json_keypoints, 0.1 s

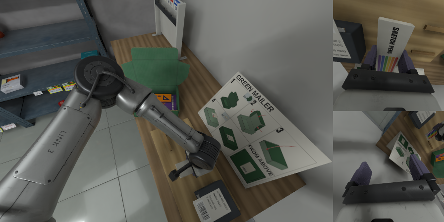R 290 -409 497, 0 0 -100, 0 100 0, 94. L 357 -64 116, 0 0 -100, 83 56 0, 52. Base. Head 14 57. Camera 228 16 666, 53 13 -84, 24 -97 0
{"right": {"points": [290.0, -409.1, 616.5, 290.1, -466.1, 496.5, 290.0, -352.1, 496.5]}, "left": {"points": [356.7, -63.7, 236.2, 386.6, -43.6, 116.2, 327.1, -83.8, 116.1]}, "base": [0.0, 0.0, 0.000], "head": [0.243, 0.995]}

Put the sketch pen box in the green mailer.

{"right": {"points": [290.3, -408.6, 616.4, 290.3, -465.6, 496.4, 290.2, -351.6, 496.4]}, "left": {"points": [397.3, -29.6, 239.1, 424.1, -13.8, 119.1, 371.1, -45.6, 119.0]}, "base": [-0.2, 0.1, 0.000]}
